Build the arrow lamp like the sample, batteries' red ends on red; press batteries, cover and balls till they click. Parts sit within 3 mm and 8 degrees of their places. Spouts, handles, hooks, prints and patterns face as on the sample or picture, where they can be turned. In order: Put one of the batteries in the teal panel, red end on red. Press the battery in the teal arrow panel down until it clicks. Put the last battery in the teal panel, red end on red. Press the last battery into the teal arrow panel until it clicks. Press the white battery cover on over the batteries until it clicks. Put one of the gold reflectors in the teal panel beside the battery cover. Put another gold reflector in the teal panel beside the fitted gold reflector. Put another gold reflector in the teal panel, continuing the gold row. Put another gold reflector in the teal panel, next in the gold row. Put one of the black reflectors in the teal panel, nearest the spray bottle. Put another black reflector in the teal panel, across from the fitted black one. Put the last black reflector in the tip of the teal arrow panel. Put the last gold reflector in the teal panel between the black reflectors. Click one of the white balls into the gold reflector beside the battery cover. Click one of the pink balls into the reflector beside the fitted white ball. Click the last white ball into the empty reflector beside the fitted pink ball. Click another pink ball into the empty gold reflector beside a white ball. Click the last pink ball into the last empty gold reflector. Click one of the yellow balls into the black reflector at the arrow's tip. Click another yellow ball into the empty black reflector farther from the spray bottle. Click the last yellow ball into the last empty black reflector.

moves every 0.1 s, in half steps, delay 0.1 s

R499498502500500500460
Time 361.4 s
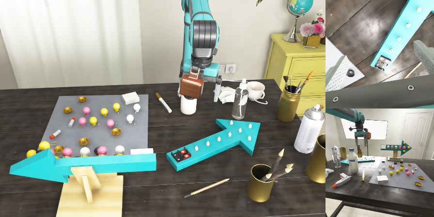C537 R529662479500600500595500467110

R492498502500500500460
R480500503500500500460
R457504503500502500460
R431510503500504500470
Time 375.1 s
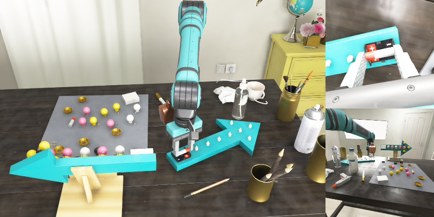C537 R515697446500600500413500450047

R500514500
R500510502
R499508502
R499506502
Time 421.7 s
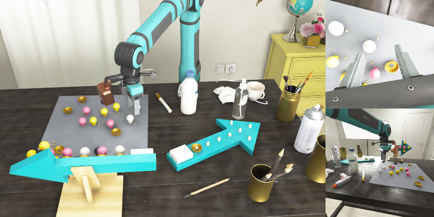C537 R464689500501600500547500412051

R374500588
R374500588
R376502588
R375504586
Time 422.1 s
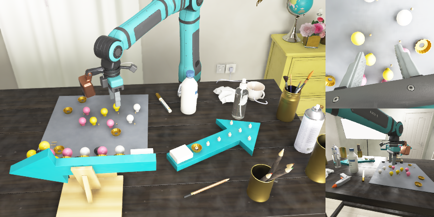C537 R447689511501600500547500412051

R375504586
R375506586
R375508586
R377516585
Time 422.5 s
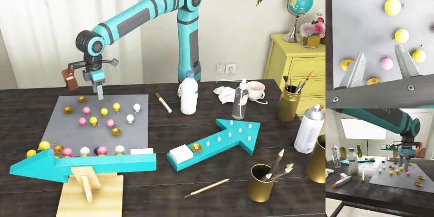C537 R426691526501600500547500412051

R384526579
R407546563
R435560546
R465562525
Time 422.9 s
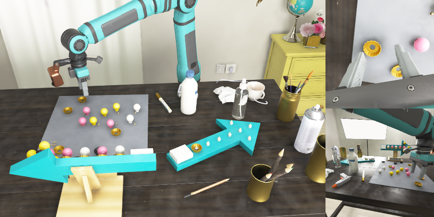C537 R410697537501600500547500412051

R485552512
R495532505
hold
hold
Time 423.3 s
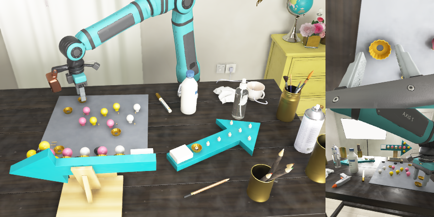C537 R407704538500600500547500412051

R502500501
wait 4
R504498499
R506498499
hold
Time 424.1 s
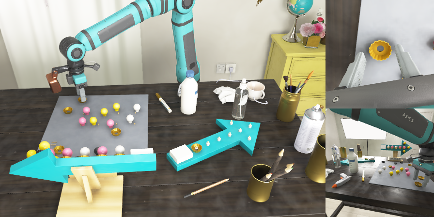C537 R408704538500600500547500412051

hold
hold
R502496501
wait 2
R502502501
R502508501
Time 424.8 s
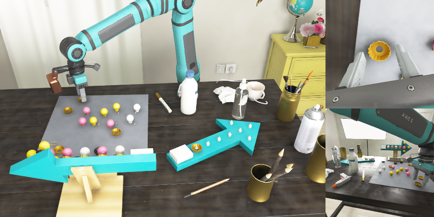C537 R408704538500600500547500412051

R502512501
R502512501
R502508501
R502504501
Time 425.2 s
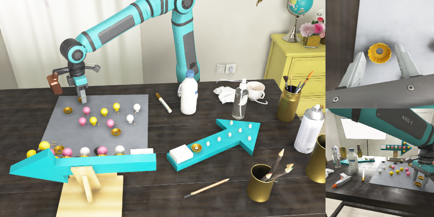C537 R408706538500600500547500412051

hold
hold
hold
R502498501500500500485
hold
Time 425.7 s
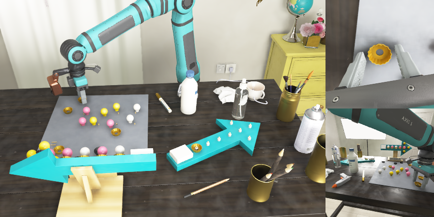C537 R408707538500600500547500412046

hold
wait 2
R502498501498500500496
hold
hold
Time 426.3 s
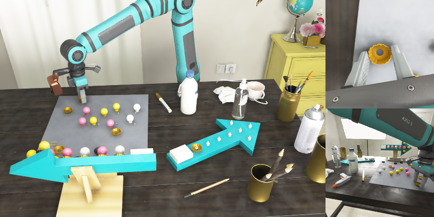C537 R408707538500600500547500412038

hold
R502486501
R502470501
R504442499
R509420496
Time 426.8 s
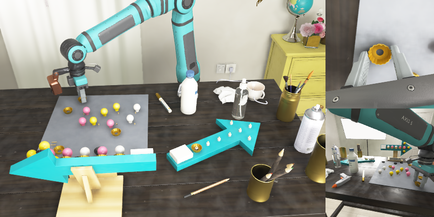C537 R408705538500600500547500412038

R538412480
R571416461
R605436444502498500500
R623454433
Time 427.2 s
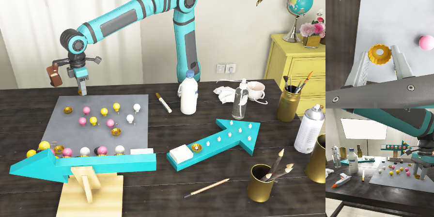C537 R414692535500600500547500412038

R634470428500496500500
R636480426
R638484425498496499500
R640486425
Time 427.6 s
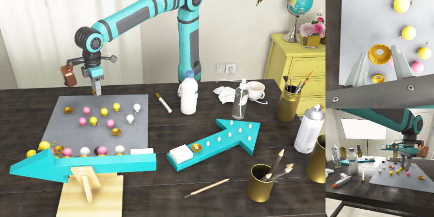C537 R433687523499600500549501413038

R639488423500496498500
R639488423
R639488423
R640488425500496498500
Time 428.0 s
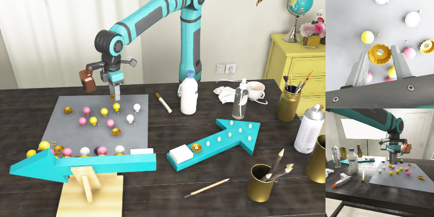C537 R454686511500600500550501414038

R638490425
R637490423
R637492423498498499500
R639492423498496499500
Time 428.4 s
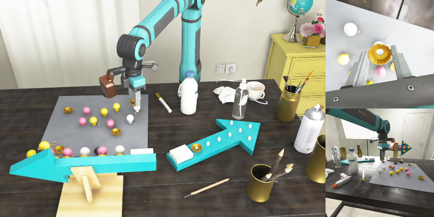C537 R475684499500600500552501414038

R640494425
R639494423500496498500
R639494423
R637496423500496500500
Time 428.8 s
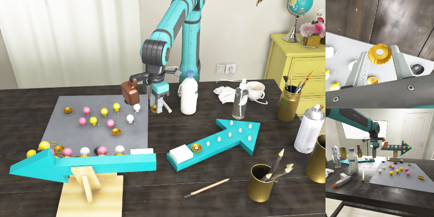C537 R496683488500600500553500415038

R637496423
R637498423
R637502423500498498500
R633506424500496498500
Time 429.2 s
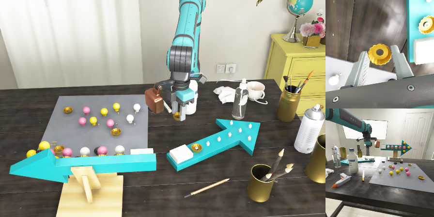C537 R517683475499600500554501416038

R621516432
R601528445
R571534461500498498500
R542536479
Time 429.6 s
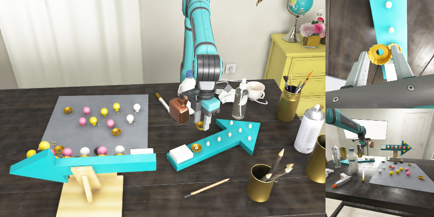C537 R535686465499600500556501417038

R520526491
hold
hold
hold
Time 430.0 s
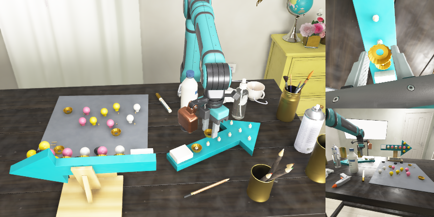C537 R539690463500600500556500417038

hold
hold
hold
R495496503
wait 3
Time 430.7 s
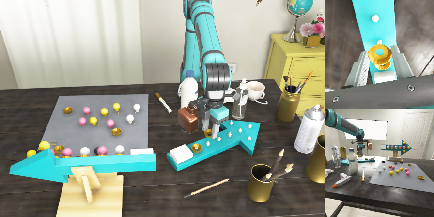C537 R539690463500600500556500417038

R499498502
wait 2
R499510502
R499522502
R499534502
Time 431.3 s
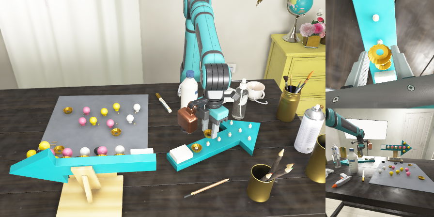C537 R539692463500600500556500417038

R499538502
R499536502
R499530502
R499522502
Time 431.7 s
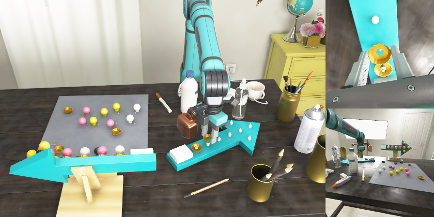C537 R539697463500600500556500417038

R499518502
R500514502
R500512502
R500510502
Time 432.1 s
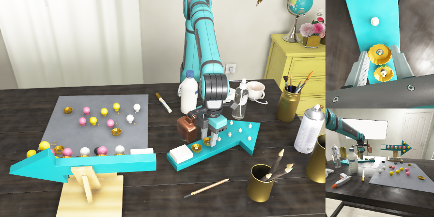C537 R539700463500600500556500417038

R499508502
hold
R499502502
hold
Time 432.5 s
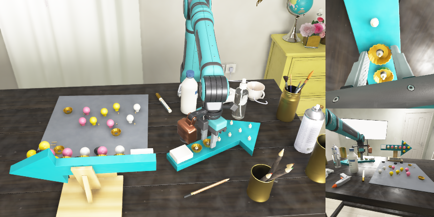C537 R539702463500600500556500417038

hold
hold
R499498502500500500510
R499498502500500500508
hold
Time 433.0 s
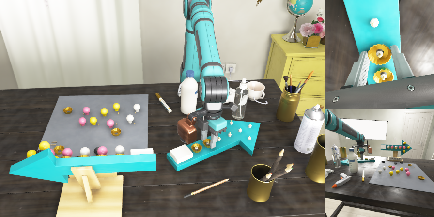C537 R539702463500600500556500417044

hold
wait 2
R499484502
R497468503
R484446508
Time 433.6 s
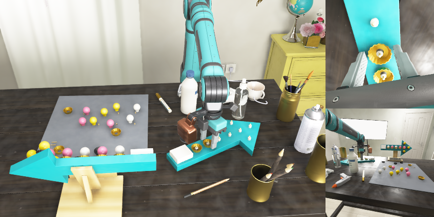C537 R539701463500600500556500417046

R465434517
R429436531
R396450543500500500505
R371466552
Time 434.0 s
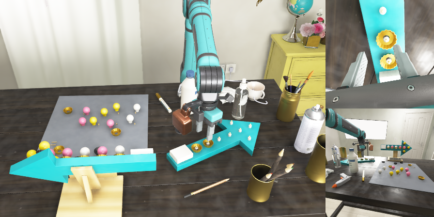C537 R531692466500600500556500417046

R358480557
R354488558
R352492561
R352494559
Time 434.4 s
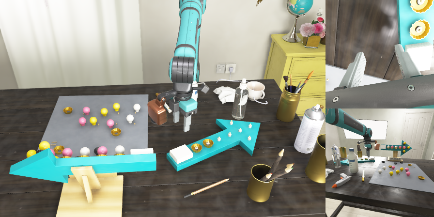C537 R509689475500600500556500417051

R352494559
R352496559
R352498559
R352498561
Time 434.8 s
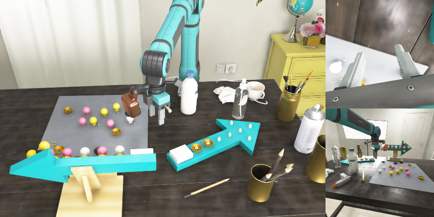C537 R486689483501600500556500417051

R354498560
R354498560
R352500559
R352500559
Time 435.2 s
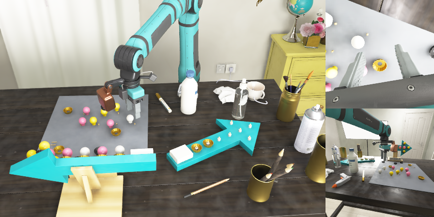C537 R464689493501600500556500417051

R352502559
R352502559
R352504559
R352504559
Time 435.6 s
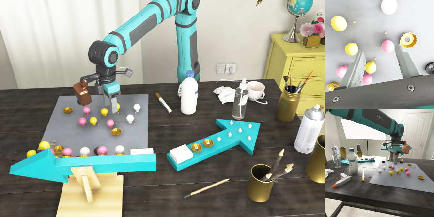C537 R441690501501600500556500417051

R354504558
R354506558
R354506558
R355514556
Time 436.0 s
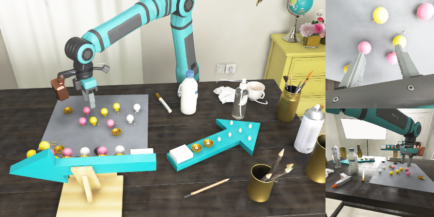C537 R418690510501600500556500417051

R361524554
R388544545
R420560533
R456562520
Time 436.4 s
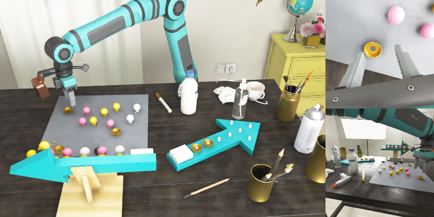C537 R399696518501600500556500417051

R480554509
R495534503
R500518502
hold
